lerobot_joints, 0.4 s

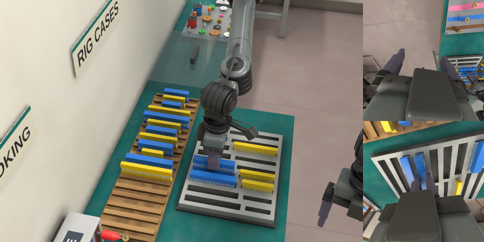R joints -22 -1 -18 95 26 -72 66, 261 -151 63, 0 0 -100, -96 -27 0, 17. L joints 3 0 -5 99 -1 -102 6, 448 209 228, 0 0 -100, 0 -100 0, 94. Torso joints 685. Base. Camera 1081 187 953, -67 -36 -65, -48 88 1
{"right_j1.pos": -22.2, "right_j2.pos": -1.0, "right_j3.pos": -18.4, "right_j4.pos": 94.8, "right_j5.pos": 26.0, "right_j6.pos": -72.4, "right_j7.pos": 66.4, "right_grip.pos": 18, "left_j1.pos": 3.2, "left_j2.pos": -0.4, "left_j3.pos": -5.0, "left_j4.pos": 98.9, "left_j5.pos": -0.7, "left_j6.pos": -102.2, "left_j7.pos": 5.7, "left_grip.pos": 100, "t1.pos": 684.7, "forward.pos": 0.0, "left.pos": 0.0, "turn_left.pos": 0.0}

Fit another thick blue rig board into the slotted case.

{"right_j1.pos": -21.5, "right_j2.pos": -2.5, "right_j3.pos": -16.7, "right_j4.pos": 91.5, "right_j5.pos": 24.4, "right_j6.pos": -69.9, "right_j7.pos": 66.2, "right_grip.pos": 0, "left_j1.pos": 3.2, "left_j2.pos": -0.4, "left_j3.pos": -5.0, "left_j4.pos": 98.9, "left_j5.pos": -0.7, "left_j6.pos": -102.2, "left_j7.pos": 5.7, "left_grip.pos": 100, "t1.pos": 684.7, "forward.pos": 0.2, "left.pos": -0.1, "turn_left.pos": 0.0}
